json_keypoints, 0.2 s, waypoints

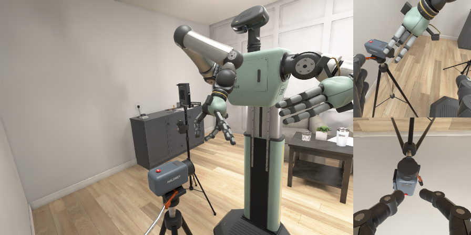R 546 31 1126, 60 -6 -79, -2 100 -9, 21, tips 0 -21 145, 23 102 129, 0 18 146, -23 102 129. L 435 255 1217, 24 -89 -39, -97 -24 -4, 126, tips 0 76 145, 23 -74 147, 0 -74 147, -23 -74 147. Camera 999 392 1323, -66 -72 -21, -72 69 -9
{"right": {"points": [473.9, 38.6, 1221.6, 546.8, 10.7, 1128.2, 546.0, 51.8, 1124.4], "thumb": [0.0, -20.6, 144.5], "index": [23.0, 102.5, 129.1], "middle": [0.0, 18.3, 146.4], "ring": [-23.0, 102.5, 129.1]}, "left": {"points": [406.6, 361.9, 1263.6, 364.3, 237.7, 1213.3, 506.0, 272.8, 1219.8], "thumb": [0.0, 75.8, 144.9], "index": [23.0, -74.1, 146.5], "middle": [0.0, -74.1, 146.5], "ring": [-23.0, -74.1, 146.5]}}

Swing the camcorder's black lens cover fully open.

{"right": {"points": [469.6, 41.5, 1192.8, 538.6, 10.8, 1097.2, 543.2, 52.7, 1096.4], "thumb": [0.0, -20.5, 144.6], "index": [23.0, 102.0, 129.1], "middle": [0.0, 17.9, 145.8], "ring": [-23.0, 102.0, 129.1]}, "left": {"points": [406.8, 361.6, 1263.5, 364.4, 237.5, 1213.1, 506.1, 272.5, 1219.7]}}
